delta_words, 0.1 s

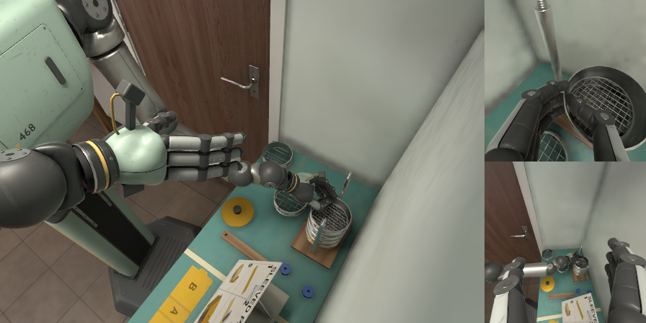R -89 340 297, 62 45 65, 76 -12 -64, 126, tips 0 -75 145, 23 74 147, 0 74 147, -23 74 147. L 215 836 446, 78 63 0, -9 11 -99, 0, tips 0 8 144, 23 -2 146, 0 -7 147, -23 -4 146. Base. Camera 988, -5 81 58, 100 6 0

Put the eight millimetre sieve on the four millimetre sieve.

R right 0 L down 2 tipaway 1 open 1t500490495i500502499m500508496r500505498 B500500500
